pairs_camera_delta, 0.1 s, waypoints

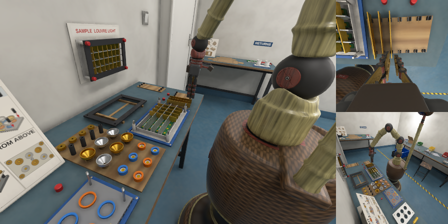R 137 -106 890, -8 86 50, 28 -46 84, 13. Base. Camera 412, 7 -86 -50

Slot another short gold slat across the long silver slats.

position x=-1 y=+9 z=+5 rotation rx=-0.1 ry=+0.0 rz=+0.0 | base forward=+1 left=+0 turn_left=+0.0
